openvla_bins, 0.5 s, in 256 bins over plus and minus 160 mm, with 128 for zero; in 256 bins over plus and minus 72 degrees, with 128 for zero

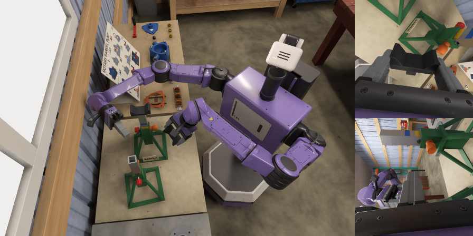R -220 68 1003, 66 68 -31, -24 58 78, 0. L -15 67 1000, -41 46 79, -58 -80 16, 80. Base. Camera 1114, -3 -55 -83

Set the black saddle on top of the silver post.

128 128 128 128 128 128 0 102 111 54 109 95 155 188 128 128 128
